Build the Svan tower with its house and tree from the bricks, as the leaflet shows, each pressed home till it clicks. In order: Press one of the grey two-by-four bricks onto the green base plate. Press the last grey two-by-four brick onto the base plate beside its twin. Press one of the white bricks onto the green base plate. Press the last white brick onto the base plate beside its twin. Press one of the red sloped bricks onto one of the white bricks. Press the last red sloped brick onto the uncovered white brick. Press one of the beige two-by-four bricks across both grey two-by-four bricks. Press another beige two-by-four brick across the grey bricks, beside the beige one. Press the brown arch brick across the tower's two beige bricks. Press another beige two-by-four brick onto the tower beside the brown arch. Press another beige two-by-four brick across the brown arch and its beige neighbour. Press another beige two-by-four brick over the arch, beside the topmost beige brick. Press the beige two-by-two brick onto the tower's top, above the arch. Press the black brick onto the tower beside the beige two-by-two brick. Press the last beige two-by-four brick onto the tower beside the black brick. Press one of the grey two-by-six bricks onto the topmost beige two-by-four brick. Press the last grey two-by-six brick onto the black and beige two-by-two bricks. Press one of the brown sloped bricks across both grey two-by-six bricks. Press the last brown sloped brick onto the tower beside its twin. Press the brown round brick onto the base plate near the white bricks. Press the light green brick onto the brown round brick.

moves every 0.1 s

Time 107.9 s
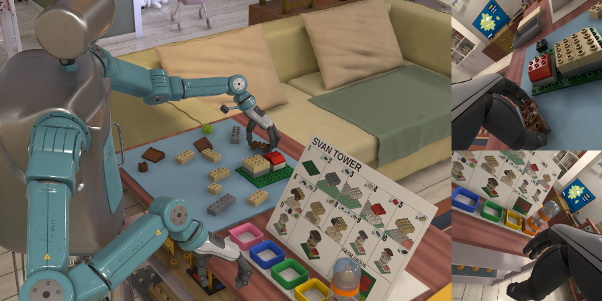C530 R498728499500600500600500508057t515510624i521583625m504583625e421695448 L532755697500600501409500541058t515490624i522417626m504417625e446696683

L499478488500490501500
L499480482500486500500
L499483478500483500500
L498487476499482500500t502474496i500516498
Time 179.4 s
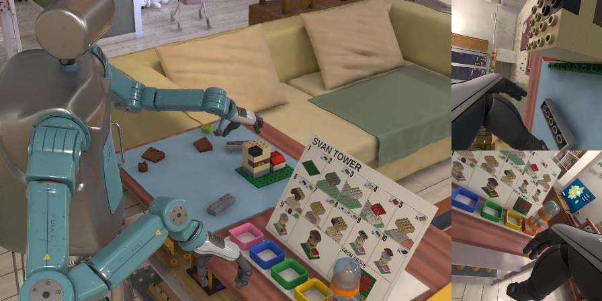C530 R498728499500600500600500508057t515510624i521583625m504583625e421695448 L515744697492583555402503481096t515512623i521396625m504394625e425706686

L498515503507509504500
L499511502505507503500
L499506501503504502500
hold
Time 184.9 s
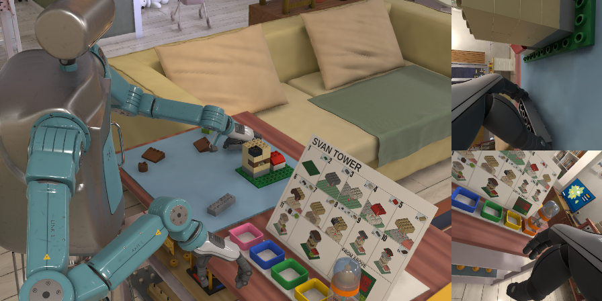C530 R498728499500600500600500508057t515510624i521583625m504583625e421695448 L514758700494579561400500491090t515505625i522400626m503400626e423708685

L499486500498500500500
L497487498493500499500
L495494496487500499500
L494497495483500498500e490489512
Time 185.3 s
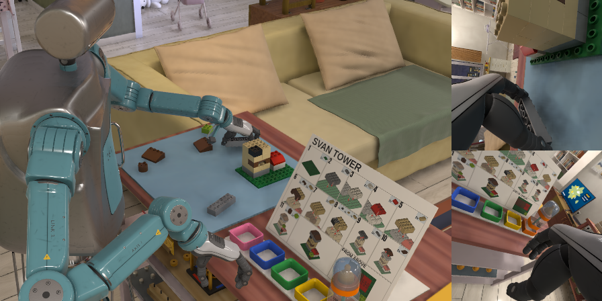C530 R498728499500600500600500508057t515510624i521583625m504583625e421695448 L513754698495586550400500491090t515505625i522400626m504400626e421706688

L493497495481500498500
L492497495481500498500
L492498494481500498500
L492498495480500498500
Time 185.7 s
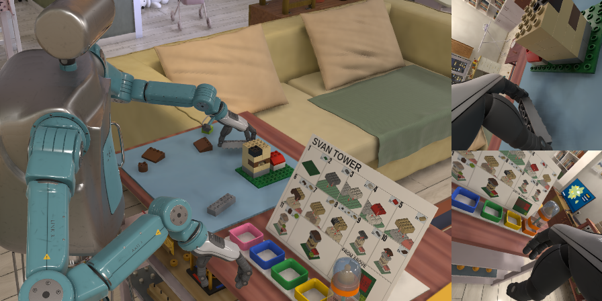C530 R498728499500600500600500508057t515510624i521583625m504583625e421695448 L510753695498597524400500491090t515505625i522400626m504400626e416701693

L492499495480500498500
L492499495481500497500
L492500495481500497500
L492500495480500498500
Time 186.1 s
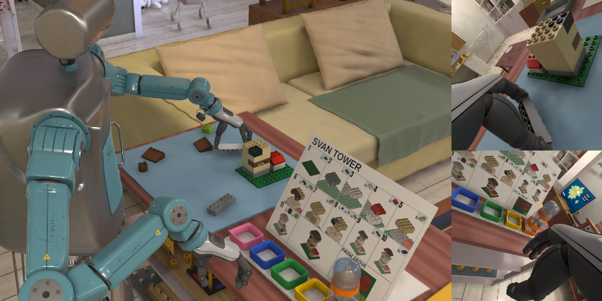C530 R498728499500600500600500508057t515510624i521583625m504583625e421695448 L506753692501600496400501491090t515505625i522400626m504400626e410697696

L492500495480500498500
L492499494480500498500
L492499494481500498500
L493500494481500498500
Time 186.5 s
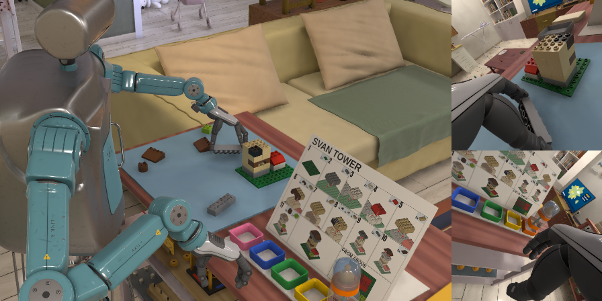C530 R498728499500600500600500508057t515510624i521583625m504583625e421695448 L503752688504595468400501491090t515505625i522400626m504400626e407696697

L493501494480500498500t500467501i497520503m502509500
L492500494480500498500
L492501494480500498500
L492501494481500498500
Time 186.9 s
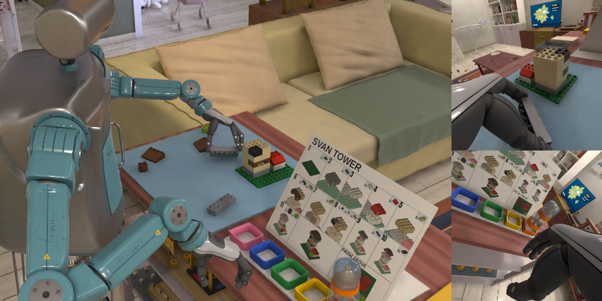C530 R498728499500600500600500508057t515510624i521583625m504583625e421695448 L500752685506582443400501490090t515505625i521400626m504400626e405700695

L493501493481500498500
L493501494483500498500
L494502495485500498500
L496509497491500499500
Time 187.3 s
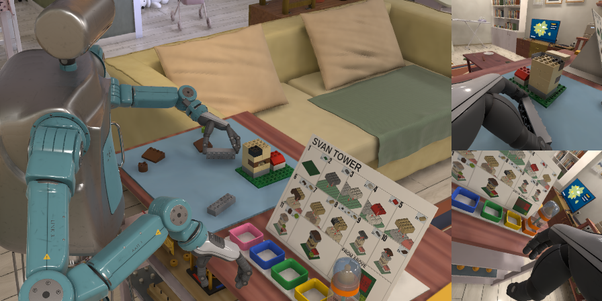C530 R498728499500600500600500508057t515510624i521583625m504583625e421695448 L497752682508566425400501490090t515505625i521400626m504400626e405705690

L499514499
L500511499
hold
hold
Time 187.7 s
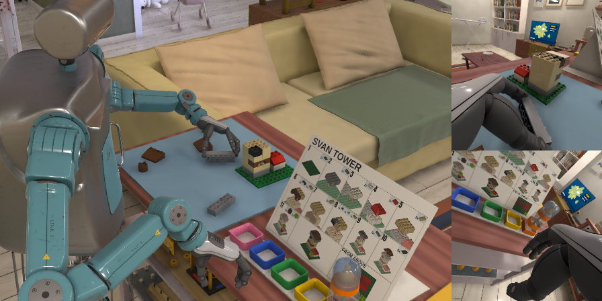C530 R498728499500600500600500508057t515510624i521583625m504583625e421695448 L497755682509565425401502490090t515505624i522400626m504400626e407707688

hold
Lt501483502i498510502m501504500
Lt500499500i500499500m499500500
Lt500501500m500499500
L500503499t500501500i500498499m500498500
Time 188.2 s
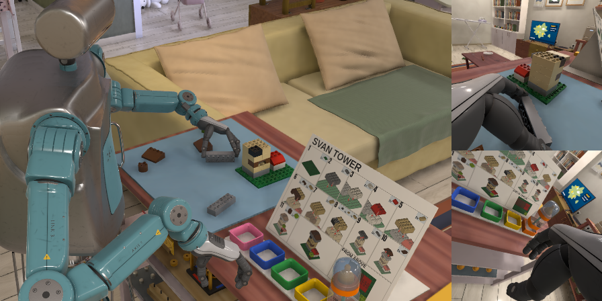C530 R498728499500600500600500508057t515510624i521583625m504583625e421695448 L497755682509565425401502490095t515509624i522399626m504399626e407708688

Lt500501500m500497500
Lm500497500
Lt500501500m500497500
hold
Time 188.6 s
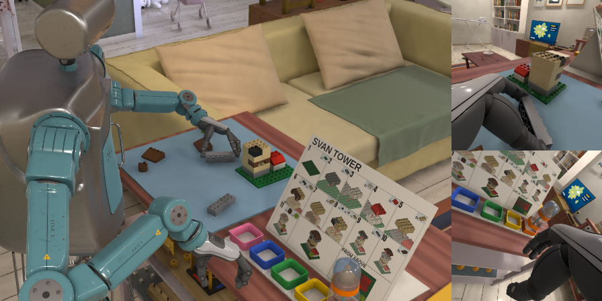C530 R498728499500600500600500508057t515510624i521583625m504583625e421695448 L497755682509565425401502490096t515512623i523399626m504396626e407708688

Lt500499500i499498499
hold
Lt501497501i498498499
hold
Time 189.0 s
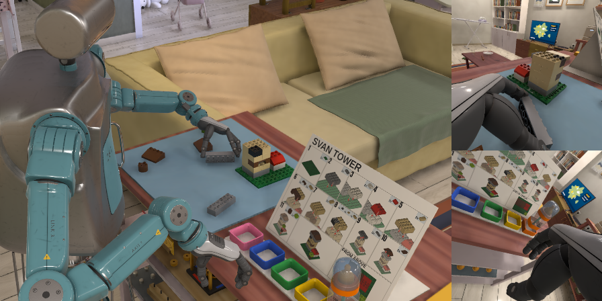C530 R498728499500600500600500508057t515510624i521583625m504583625e421695448 L497755682509565425401502490096t515511623i522399626m504395626e407708688

L499497501
L499488504i499497499
L499481506502500501500t500497501
L499477506504500501500t500499500
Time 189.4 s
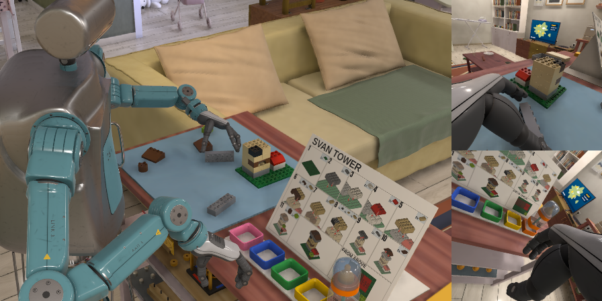C530 R498728499500600500600500508057t515510624i521583625m504583625e421695448 L497750684508567426400501490096t515509624i521399626m504395626e406705690

L500482502509500501500t500502499i501497499m500499500
L501490498514500502500t500503499i501496499
L500497495518500502500
L500499495519500502500i500496499
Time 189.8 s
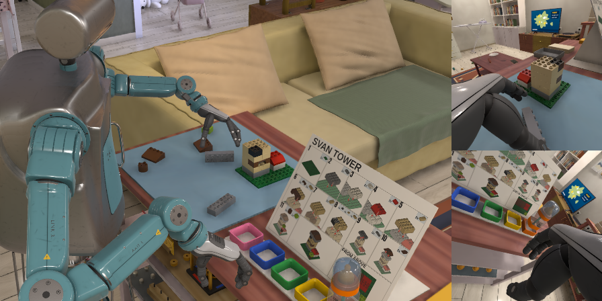C530 R498728499500600500600500508057t515510624i521583625m504583625e421695448 L497747683506581442400501490096t515512623i522396625m504394626e401699695

L501499494519500502500m500499499
L501500494518500502500
L501500494518500502500
L501500494519500502500
